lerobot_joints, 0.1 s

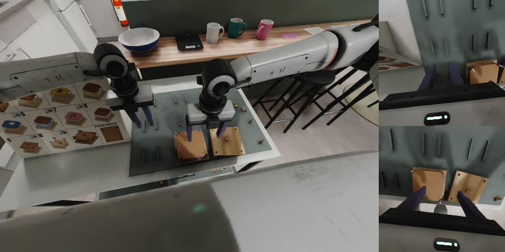R joints 97 35 -106 122 -91 76 88, 354 -111 98, 0 1 -100, -4 -100 -1, 102. L joints 89 31 -96 100 -92 84 69, 453 112 102, 0 -1 -100, 0 -100 1, 38. Torso joints 373. Base. Head -10 57. Camera 138 -13 528, 53 -10 -84, -18 -98 0
{"right_j1.pos": 97.0, "right_j2.pos": 35.1, "right_j3.pos": -105.8, "right_j4.pos": 121.6, "right_j5.pos": -91.3, "right_j6.pos": 76.4, "right_j7.pos": 88.2, "right_grip.pos": 80, "left_j1.pos": 89.2, "left_j2.pos": 31.1, "left_j3.pos": -95.6, "left_j4.pos": 99.6, "left_j5.pos": -91.5, "left_j6.pos": 83.9, "left_j7.pos": 68.7, "left_grip.pos": 30, "t1.pos": 373.0, "forward.pos": 0.0, "left.pos": 0.0, "turn_left.pos": 0.0, "pan.pos": -10.5, "tilt.pos": 57.4}

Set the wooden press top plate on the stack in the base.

{"right_j1.pos": 98.7, "right_j2.pos": 44.4, "right_j3.pos": -108.2, "right_j4.pos": 125.3, "right_j5.pos": -91.9, "right_j6.pos": 76.5, "right_j7.pos": 85.1, "right_grip.pos": 57, "left_j1.pos": 89.6, "left_j2.pos": 31.1, "left_j3.pos": -96.0, "left_j4.pos": 99.6, "left_j5.pos": -91.3, "left_j6.pos": 83.7, "left_j7.pos": 68.7, "left_grip.pos": 30, "t1.pos": 372.9, "forward.pos": -0.1, "left.pos": 0.0, "turn_left.pos": 0.0, "pan.pos": -10.4, "tilt.pos": 57.3}
